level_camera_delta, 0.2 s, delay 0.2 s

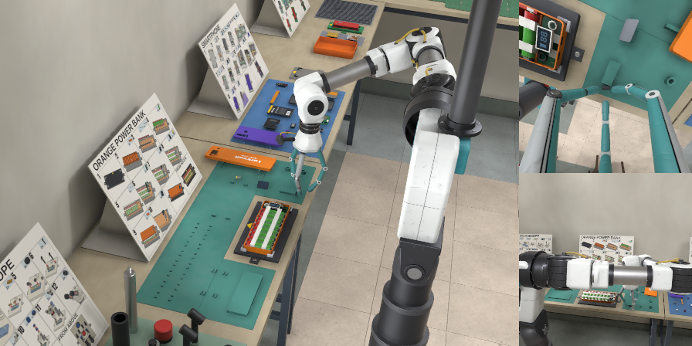R 199 1206 1769, 0 100 0, 41 0 91, 28, tips 0 -20 199, 18 11 200, -17 10 200. Base. Camera 1227, 3 55 84, 100 -6 0

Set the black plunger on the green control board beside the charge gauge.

R500509501500500500490t500505500i495497500m504497500
